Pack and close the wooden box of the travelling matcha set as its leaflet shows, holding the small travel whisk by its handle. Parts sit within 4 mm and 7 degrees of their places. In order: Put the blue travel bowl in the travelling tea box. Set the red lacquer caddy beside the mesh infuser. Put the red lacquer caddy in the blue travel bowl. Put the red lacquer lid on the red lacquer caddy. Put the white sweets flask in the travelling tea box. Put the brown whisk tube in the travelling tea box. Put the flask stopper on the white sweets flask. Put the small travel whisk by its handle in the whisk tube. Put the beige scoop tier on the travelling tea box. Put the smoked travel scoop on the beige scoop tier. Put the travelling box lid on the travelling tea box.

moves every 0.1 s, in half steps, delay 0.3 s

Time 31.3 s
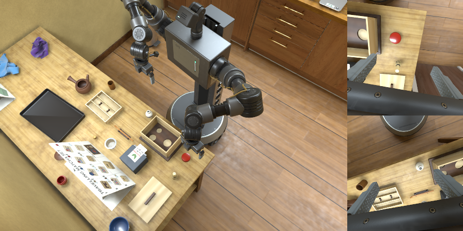C561 R445788467500600500569500428110e432692529 L508801362500600500569500428110e565721383

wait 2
L504498499
L510496497500498502500
L518494496501496504500
L523492493502496504500
L531490492503496506500
L535488491503494508500e545502508
L542488495503494508500e554502511
L546488494505494509500e560506511
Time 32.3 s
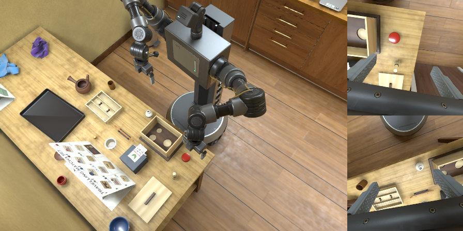C561 R445788467500600500569500428110e432693529 L511800361498600501570502429110e571722383

L552490495507492511500e568516509
L554494497508492513500e572522511
L555498501510494515500e578530512
L551502508510494519500e580536512
L548506512513496521500e580546512
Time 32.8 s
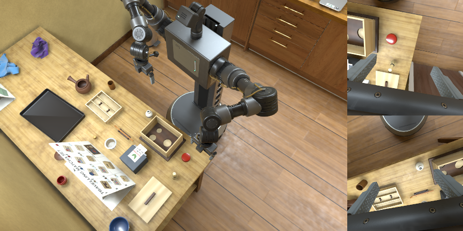C561 R445788467500600500569500428110e432693529 L522798360489599505574511434110e587725386

L544512515515498522500e578554512
L539518519515500524500e574564511
L529522524517502526500e572576509
L516526532518506530500e563590504
L505530538518510532500e555596503
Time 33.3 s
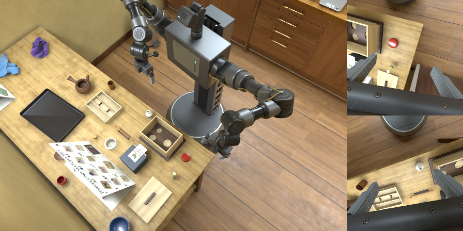C561 R445788467500600500569500428110e432693529 L534799362472595515572531438110e606737389

L489530544518514534500e542604499
L476530547521518536500e530608494
L460526551519522538500e511612489
L448522553517526538500
L438516554513530537500e477604475
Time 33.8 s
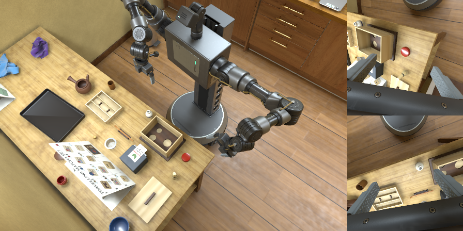C561 R445788467500600500569500428110e432693529 L536806370450581531556557440110e619761389

L432510551509532537500
L427502542503532536500
L423500532498530533500e441564467
L422498522494528531500e437546466
L423498514487526528500e437526468
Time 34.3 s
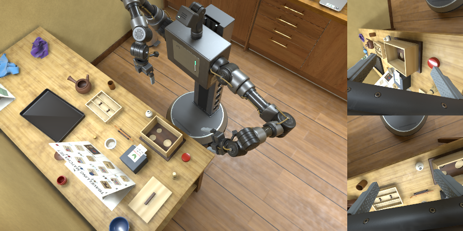C561 R445788467500600500569500428110e432692529 L522810383438558553520577439110e613786383

L424496508483524526500e437512468
L426494501479522525500e435500466
L428494501476522521500e435488468
L428492501474522519500e433478468
L428490501472524520500e432470470
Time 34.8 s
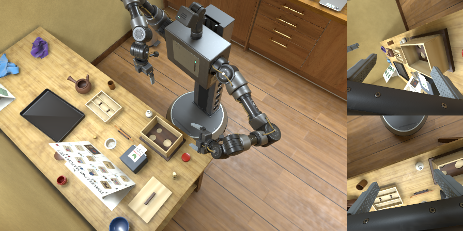C561 R445788467500600500569500428110e432693529 L504810387439548563486572432110e597792375

L430488501472524518500e432462474
L435484498470522516500e439452478
L439482498466522514500e441444481
L443482493463520513500e444440485
L446480491463520509500e444430487
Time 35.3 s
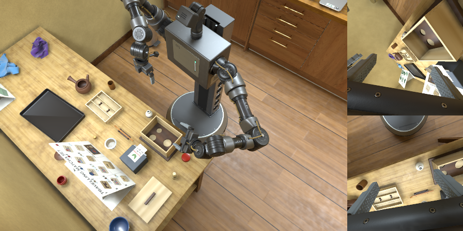C561 R445788467500600500569500428110e432692529 L486807387444552564461552424110e580785368

L452478486463518507500e449424494
L462480483460518505500e456422500
L473484481460518503500e462422505
L485488480462518499500e469418510
L499494476463516493500e475420513
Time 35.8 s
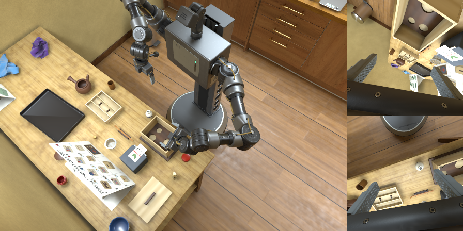C561 R445788467500600500569500428110e432693529 L473803385449566555444523421110e567768366

L515500474462514487500e482422516
L529504474463512482500e488426520
L543510472467510480500e493432521
L551512471471508478500e499436522
L557510471475506477500e501438524
